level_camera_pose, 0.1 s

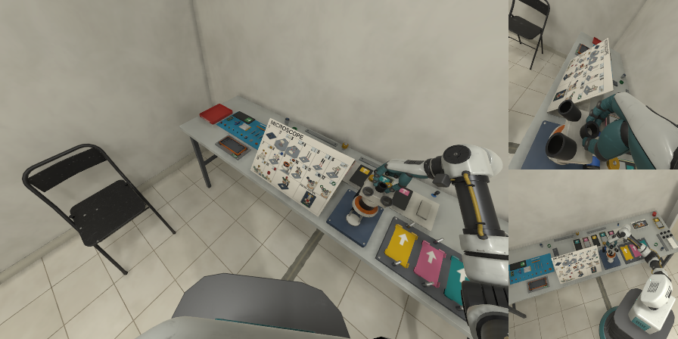R 441 522 372, -11 99 -5, -56 -2 83, 21, tips 15 29 125, 24 65 125, 6 65 125, -10 43 56, -22 42 51. Base. Camera 783, 0 76 65, 100 0 0
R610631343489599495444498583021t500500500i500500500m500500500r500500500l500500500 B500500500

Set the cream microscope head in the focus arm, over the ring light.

R610632343489599495444498583006t503533487i497482493m500484492
